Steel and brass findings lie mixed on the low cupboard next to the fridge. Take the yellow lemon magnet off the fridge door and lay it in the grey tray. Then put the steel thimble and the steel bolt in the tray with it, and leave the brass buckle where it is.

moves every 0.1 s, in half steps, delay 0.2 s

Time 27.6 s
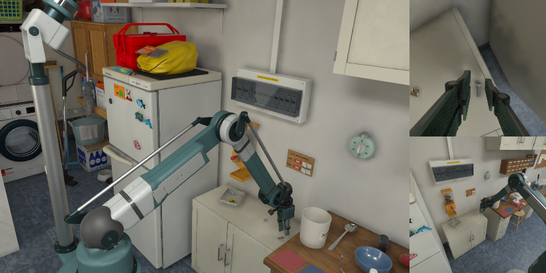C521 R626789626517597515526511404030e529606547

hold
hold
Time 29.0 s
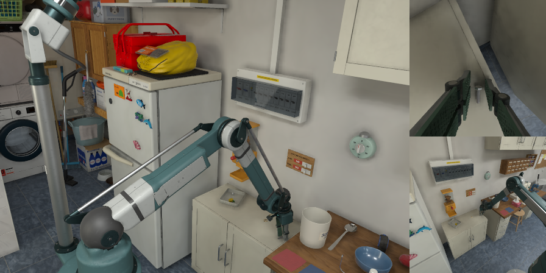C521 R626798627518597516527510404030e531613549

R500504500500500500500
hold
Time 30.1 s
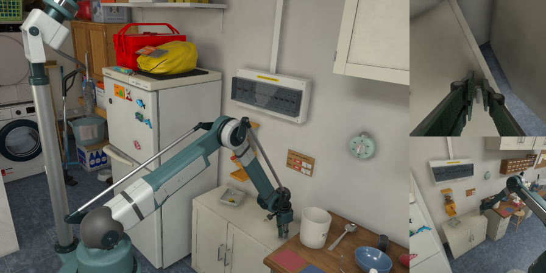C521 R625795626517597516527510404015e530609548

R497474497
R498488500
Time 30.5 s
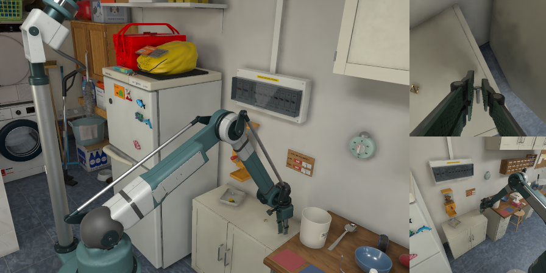C521 R624788625517597516527510404015e528604547

hold
hold
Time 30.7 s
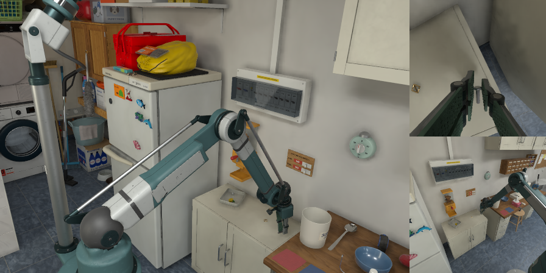C521 R624788625517597516527510404015e528604547

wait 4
R488498516503496497500
R473494537506492491500
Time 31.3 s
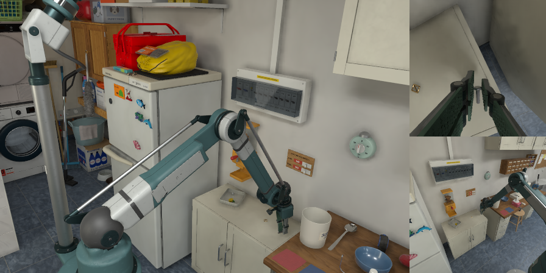C521 R624788626517597516528511404015e528604547

R457492556509488486500
R448490568512484482500
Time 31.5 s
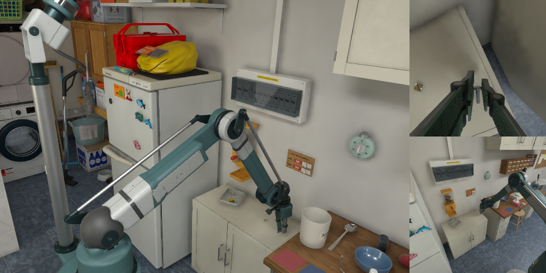C521 R621787629520596518530512405015e526603548

R439488580515480481500
R435488586517480481500
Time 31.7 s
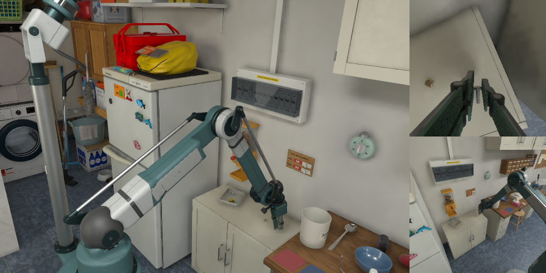C521 R615786637525594524537513408015e522601551

R433488587517480481500
R433488587517478481500
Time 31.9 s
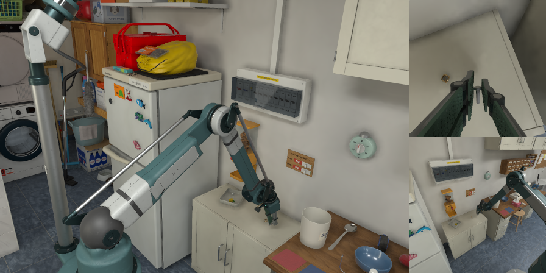C521 R608785646530590531545515412015e517599555

R435490588519478482500
R435492588519480482500
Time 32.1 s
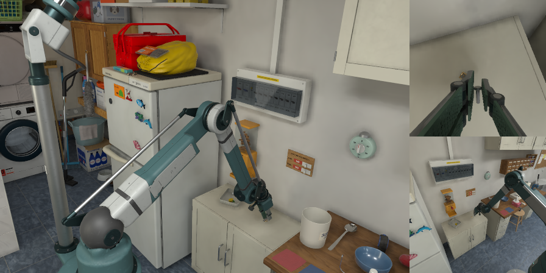C521 R601783656534586538553516416015e513599559

R435494588515480481500
R434494590512480484500
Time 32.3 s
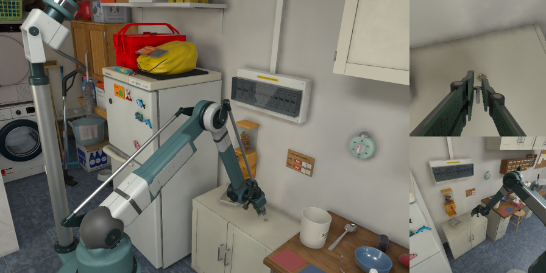C521 R594782666537581546560517422015e509600564

R434496590506480491500
R435496588501482494500
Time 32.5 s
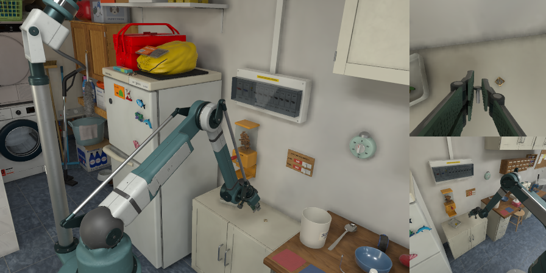C521 R586782676539576552567515427015e504601568

R437498588499482496500
R436500590498482498500
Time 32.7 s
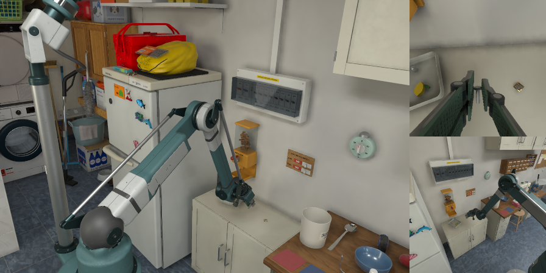C521 R577781688537575554573513433015e500603572

R437502588497482497500
R436502590497482497500
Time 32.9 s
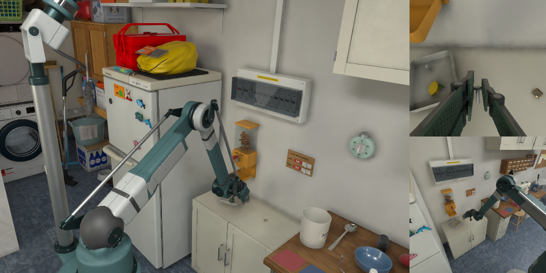C521 R572781696535576555576511436015e496605576

R436504590498482498500
R439504589498484498500
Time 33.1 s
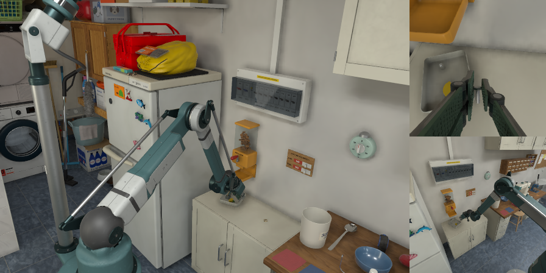C521 R565781706533576556580509441015e492607580

R447508578499484496500
R458516566498486498500
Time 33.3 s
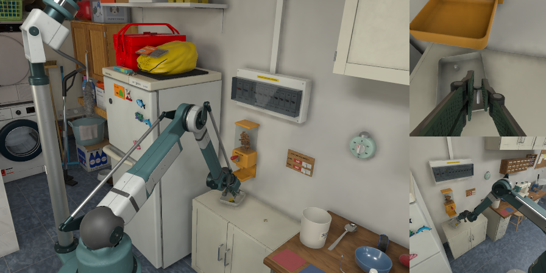C521 R558782716530577557584507446015e488610583

R476530550495492503500
R490540535490496506500
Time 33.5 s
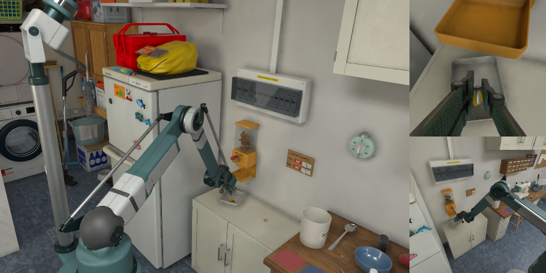C521 R553784725528577557587505451015e485614586

R501544525490498506500
R502540517490500506500
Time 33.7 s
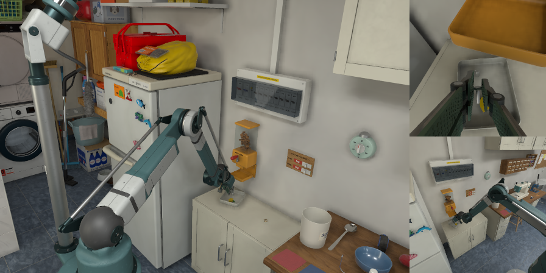C521 R552789728526580554587505451015e485619589

R504530511
R503520507498500502511
